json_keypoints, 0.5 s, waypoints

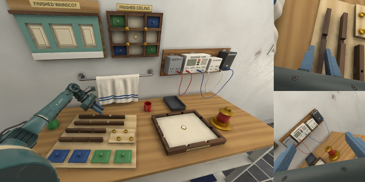R 345 -437 408, 100 4 -7, 1 -92 -40, 110. L 495 424 69, 23 -62 -75, -94 -35 0, 23. Base. Head 21 30. Camera 114 32 500, 81 31 -50, 35 -94 0
{"right": {"points": [225.7, -442.3, 416.0, 344.7, -377.9, 433.8, 345.9, -496.8, 381.4]}, "left": {"points": [467.3, 498.3, 159.0, 474.7, 416.7, 68.7, 514.9, 431.5, 68.8]}, "base": [0.0, 0.0, 0.000], "head": [0.359, 0.520]}

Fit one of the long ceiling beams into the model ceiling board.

{"right": {"points": [225.5, -442.2, 416.2, 344.4, -377.8, 434.0, 345.7, -496.7, 381.6]}, "left": {"points": [455.9, 498.8, 124.2, 463.4, 416.7, 34.4, 503.6, 431.4, 34.5]}, "base": [-0.2, 0.2, 0.000], "head": [0.350, 0.524]}
